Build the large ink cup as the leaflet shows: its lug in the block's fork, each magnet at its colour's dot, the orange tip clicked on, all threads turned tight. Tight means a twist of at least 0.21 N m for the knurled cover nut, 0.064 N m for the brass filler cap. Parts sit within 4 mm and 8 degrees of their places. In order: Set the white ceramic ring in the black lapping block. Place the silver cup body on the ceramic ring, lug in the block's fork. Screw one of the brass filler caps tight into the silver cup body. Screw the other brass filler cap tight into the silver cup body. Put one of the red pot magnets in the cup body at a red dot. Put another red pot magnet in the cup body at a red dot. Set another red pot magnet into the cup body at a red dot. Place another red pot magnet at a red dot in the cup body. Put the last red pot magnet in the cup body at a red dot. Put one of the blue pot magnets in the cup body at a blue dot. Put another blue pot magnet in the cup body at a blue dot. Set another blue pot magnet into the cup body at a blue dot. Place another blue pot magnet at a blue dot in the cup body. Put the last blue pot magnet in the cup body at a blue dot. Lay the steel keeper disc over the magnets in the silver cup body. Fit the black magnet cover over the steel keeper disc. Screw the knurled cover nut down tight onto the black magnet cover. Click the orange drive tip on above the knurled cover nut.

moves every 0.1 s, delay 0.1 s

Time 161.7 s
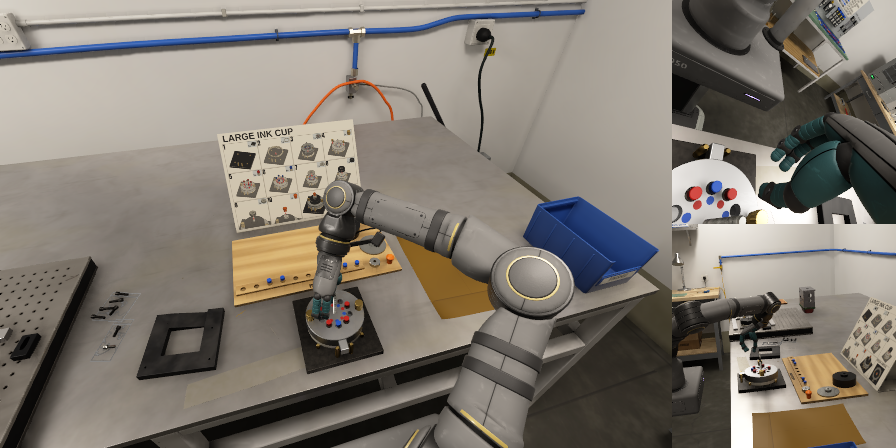C541 R493631347495600502461500408022t513522605i520557605m506556606e562581319

R452521551499532499500
R452522551499532499500
R452522551500532499500
R453522551500532499500
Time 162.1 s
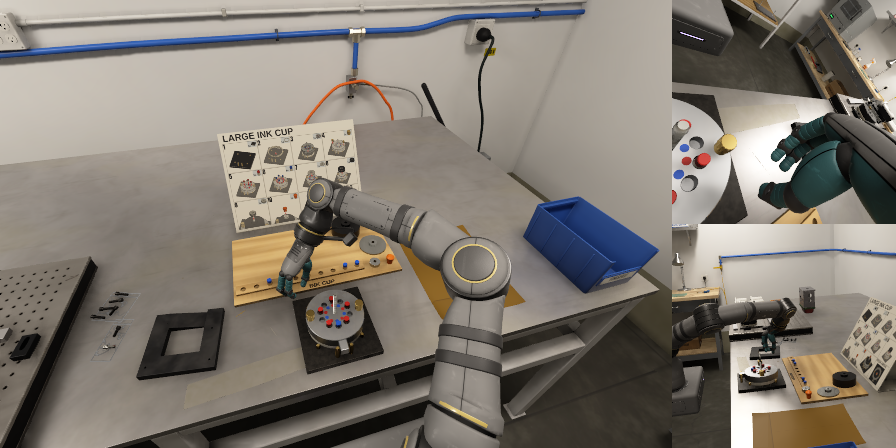C541 R476639364498600501429499429022t513522605i520557605m506556606e550586328

R454521550500532499500
R458520545500529499500
R464518538500524500500
R477517525500516500500
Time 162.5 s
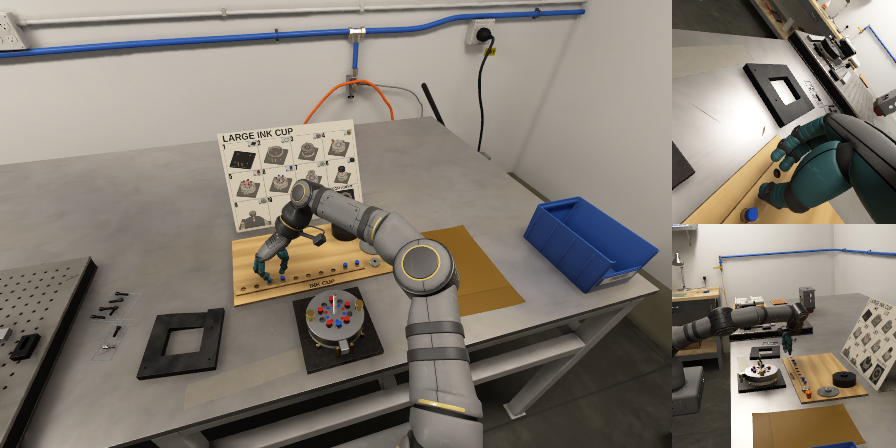C541 R460646380500600500409500459022t513522605i520557605m506556606e535592334

R489516514
R497511505
R500506502501501500500
hold
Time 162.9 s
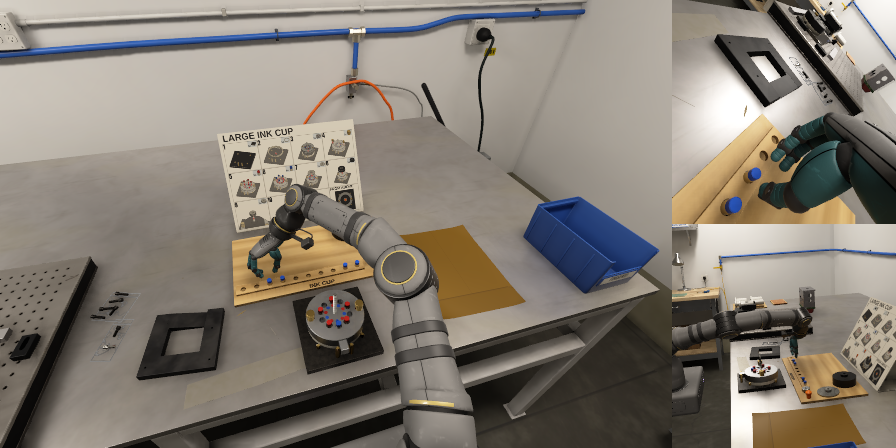C541 R456650385500600499405500469022t513522605i520557605m506556606e528597335

hold
hold
R501502498
R502504496e508503500
R503508494e510503500
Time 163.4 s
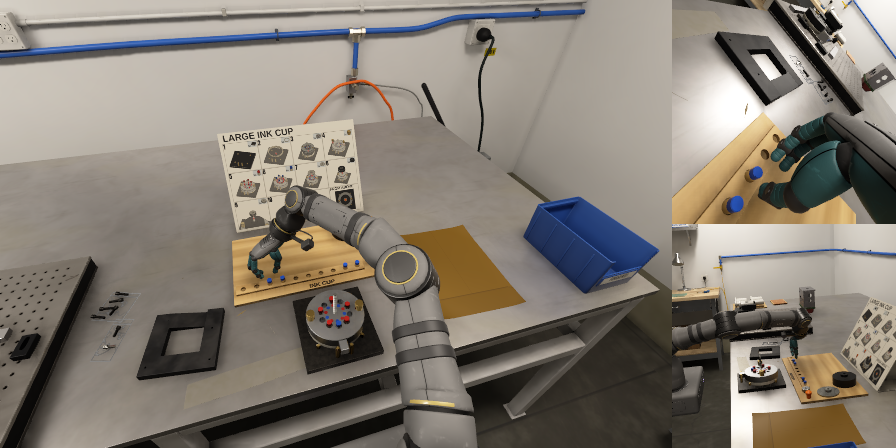C541 R456651385500600500405500469022t513522605i520557605m506556606e528597335

R503511493t500504500i500498500m500496500
R502511495t500506500i500495500m500494500
R501509497t500506500m500494500
R501506499t500505500i500495500m500494500
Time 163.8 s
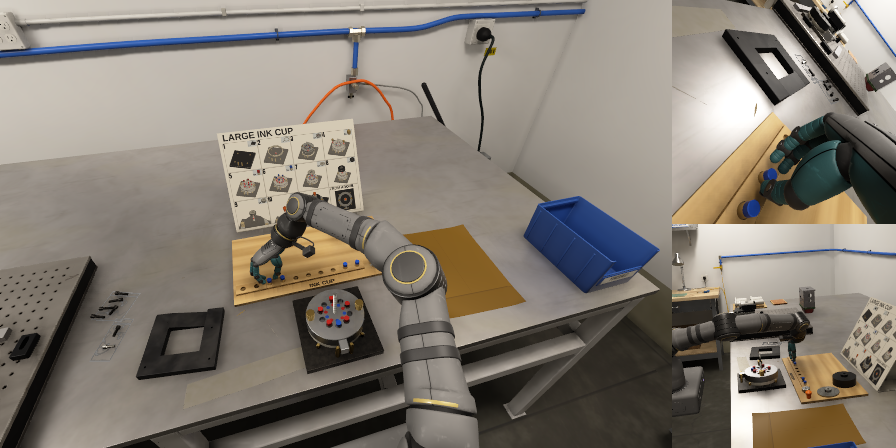C541 R457654383500600500405500469015t513526605i520554605m506552606e531597335

Rt500505500i500495500m500494500
Rt500505500i500495500m500494499
Rt500500499i500495500m500499499
Rt500499499i500495500
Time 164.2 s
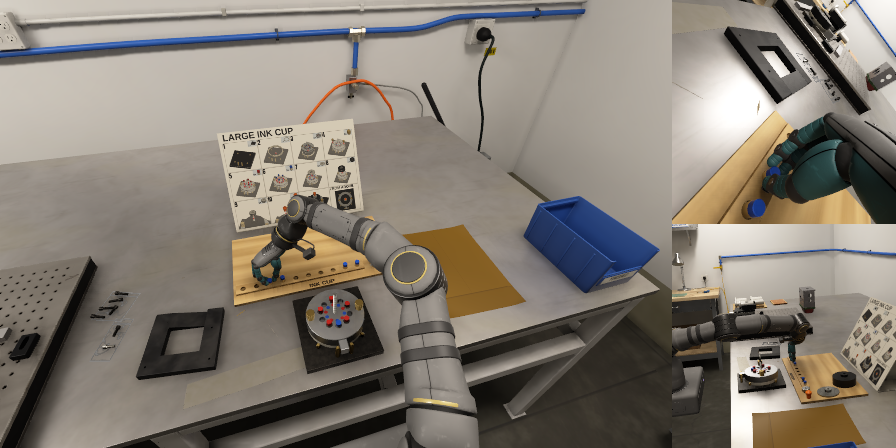C541 R457656383500600500405500469006t513529605i520548606m506547606e532598335

Rt500506498i499499499m499496498
Rt501511497i499498498m499494498
Rt501510498i499499499m500496499
Rt500507498
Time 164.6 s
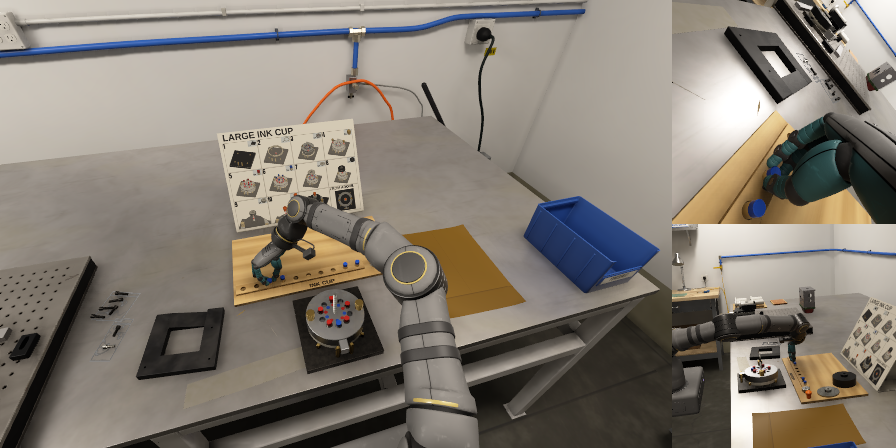C541 R457656383500600500405500469004t513530604i520548605m505546605e532598335

R501498500i499496499
R501494500m500495498
R502488499500499500500
R507480493500496500500
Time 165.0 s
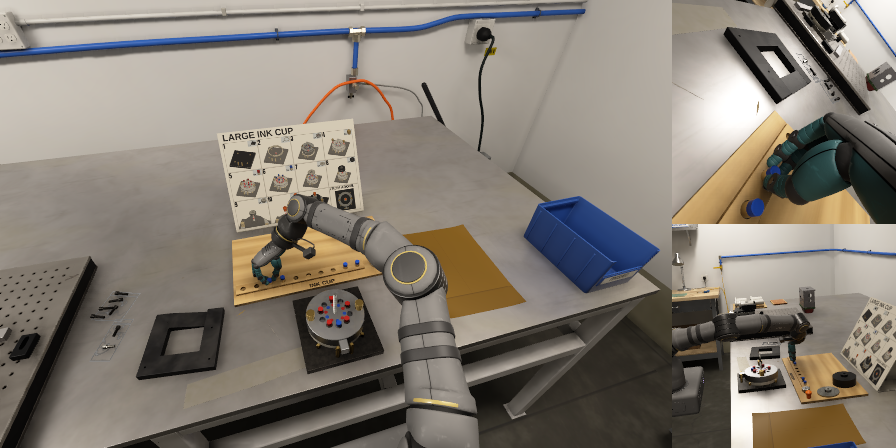C541 R457655383500600500405500469005t513530604i520548606m506547606e532597335

R515474486499490500500
R527473475498482499500
R538474466497474498500
R545476459496469498500t500508498
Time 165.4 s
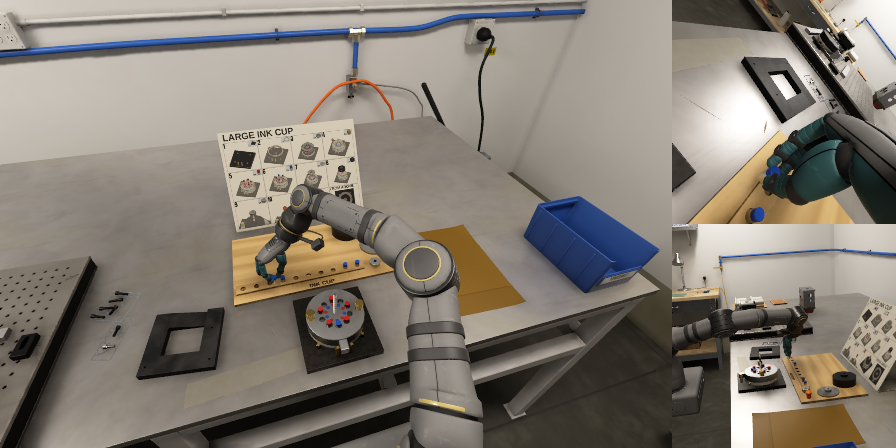C541 R463647377501600499410500456005t513530604i520548606m506546606e535593334

R548477456496467498500t500509498i499496498m499495498
R549477455496467497500
R548477456496468497500e526485486
R543480460497471497500e523487486
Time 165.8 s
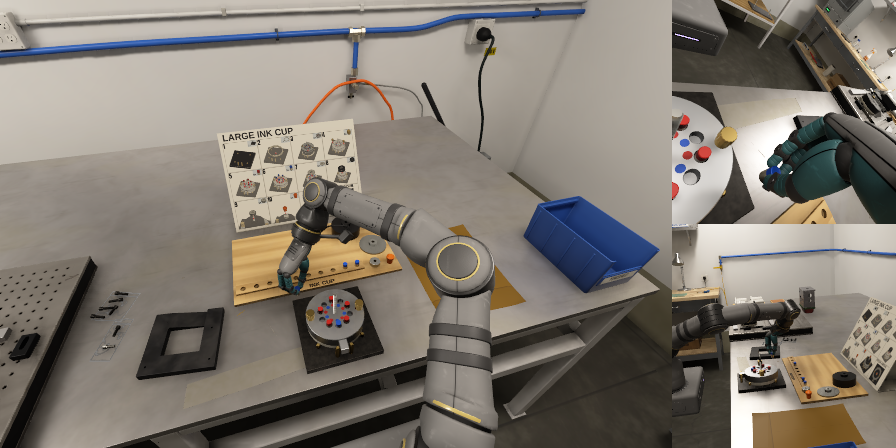C541 R480638362504600497434500425004t513530605i520548605m505546606e545587330

R536485467497475497500i499495499e519490488
R523495478498483497500
R512504489
R504507496t500507497i499496498m500496498
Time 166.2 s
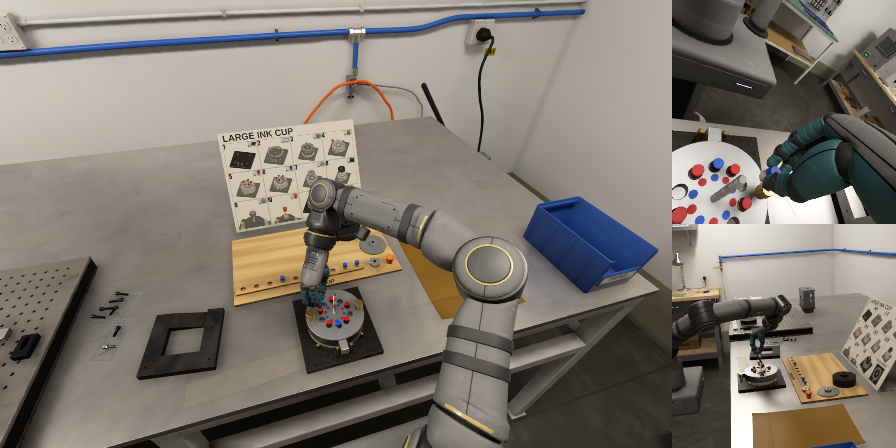C541 R491634352508600496455500411004t513531605i520548606m505546606e553583325

Rt500506498
hold
Ri499497499
hold
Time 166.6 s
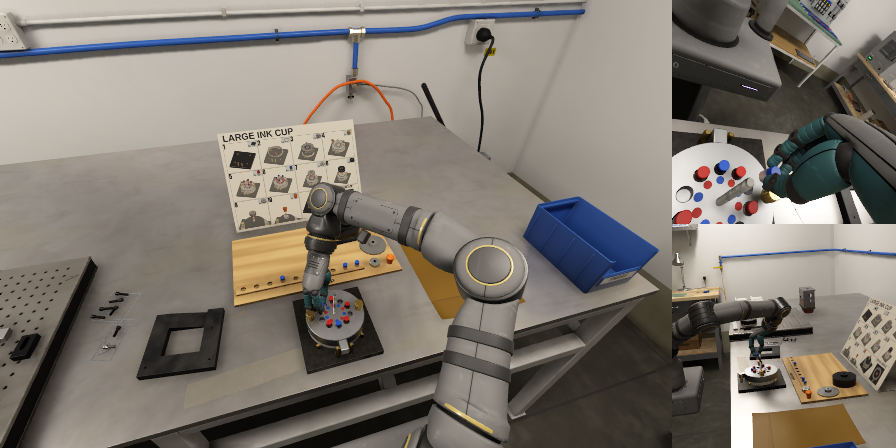C541 R492636351509599496457500410004t513530605i520548605m505546606e553583325

hold
R500503500
R500508501
R500513501
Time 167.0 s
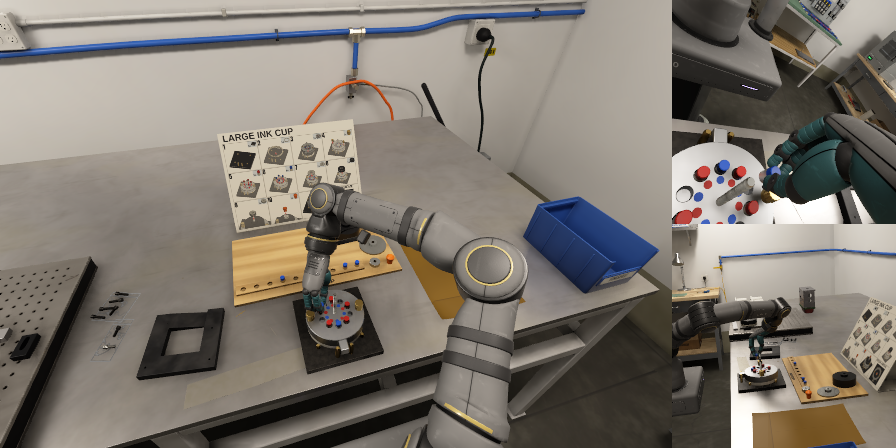C541 R492637351509599496457500410005t513530605i520548605m505546606e553583325

R500515501
R500516501
R500516501
R500515500
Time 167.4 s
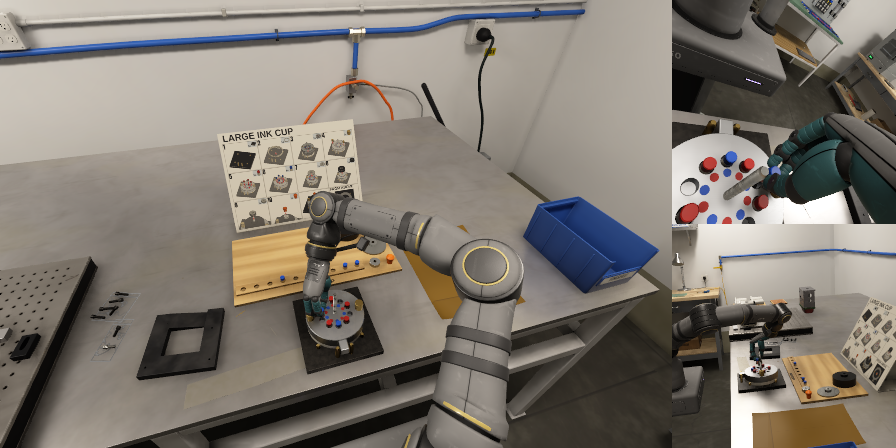C541 R492642351509599496457500410005t513530605i520548605m505546606e553585326

R500512500
R500510500
R500508500t500505499i500497499m500498499
R500505500t500502500i500499500m500499500
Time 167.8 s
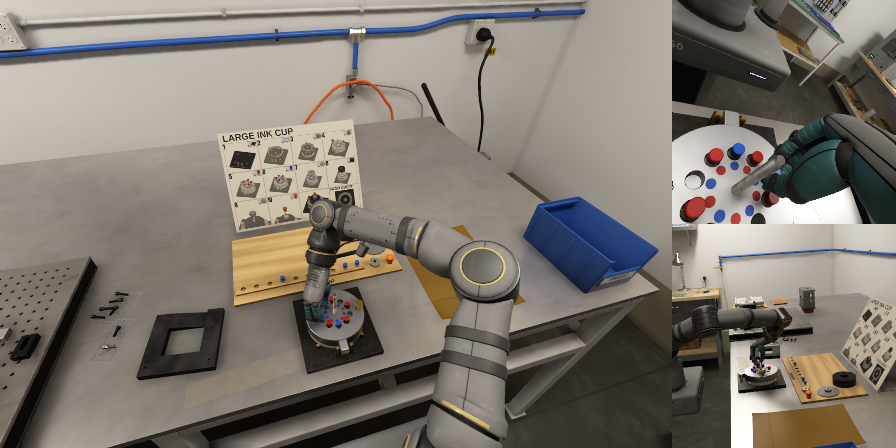C541 R491646351509599496457500410005t513530605i520548605m505546606e553587327

Rt500499500i500501500m500501500
Rt500499500i500502500m500501500
Rt500498500i500502500m500502500
Rt500498500i500503500m500503500
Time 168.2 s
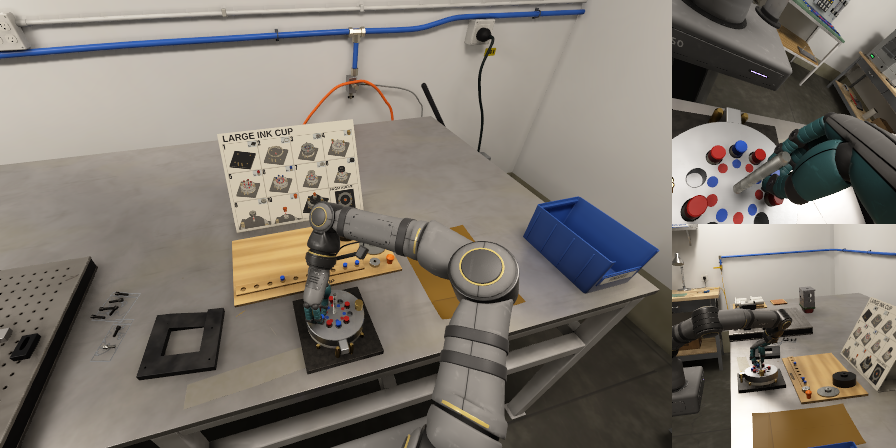C541 R491648351509599496457500410008t513528605i520550605m505547606e553587327

Rt500495500i500504500m500506500
Rt500497500
Ri500501500m500504499
hold
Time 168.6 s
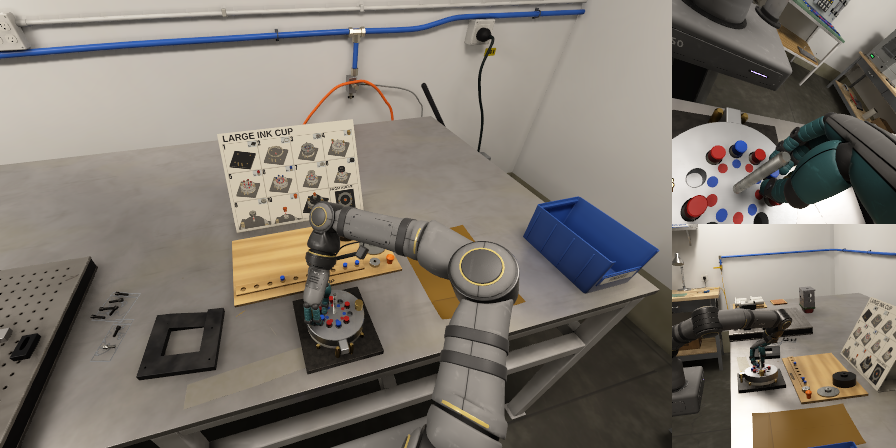C541 R491648351509599496457500410016t513525605i520554605m505553606e553587327

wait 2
R500494500
R500486501t500498499i500502500m500501500
R496474507500505501500t500497499i500503500m500503500
R491468514501512501500
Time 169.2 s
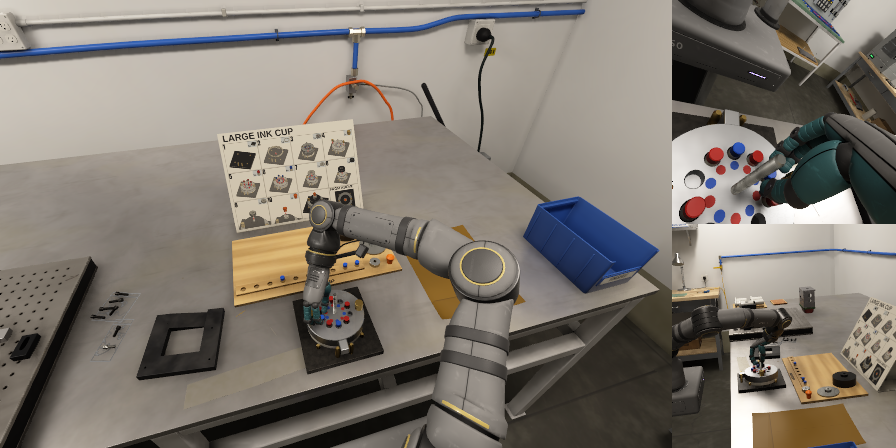C541 R491647351509599496457500410016t513525605i520553605m505554605e553587327

R481477527501524502500
R472493539502534502500
R467507548502541503500e489511509
R465515551503544503500
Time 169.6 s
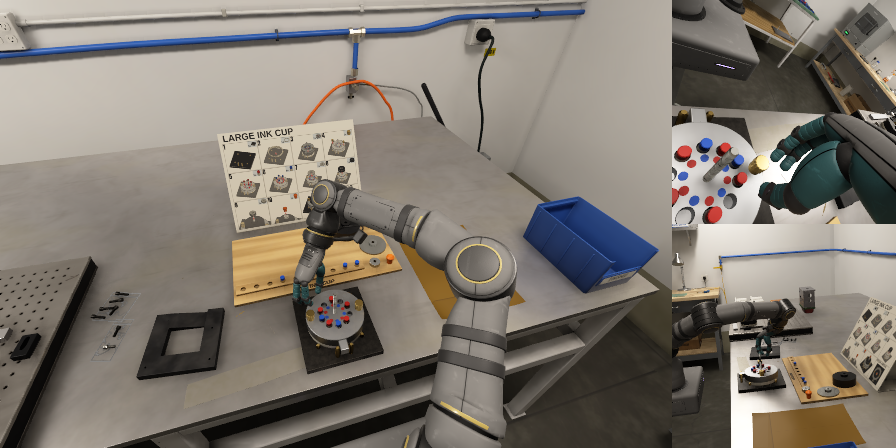C541 R487638357507600495441500419022t513522604i520556605m506557605e550585327

R465518552504545503500
R465519550504545502500
R467518546504541501500
R472517539504535501500
